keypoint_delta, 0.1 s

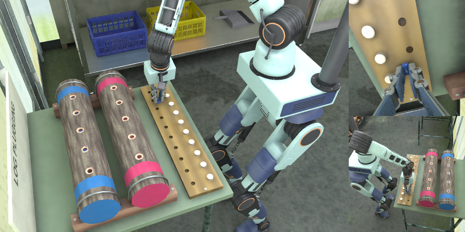R -63 848 942, -8 98 19, -94 0 -35, 11. Base. Camera 887, 0 71 70, 100 0 0

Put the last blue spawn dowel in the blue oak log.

R500502501515500504486500493 B500500500
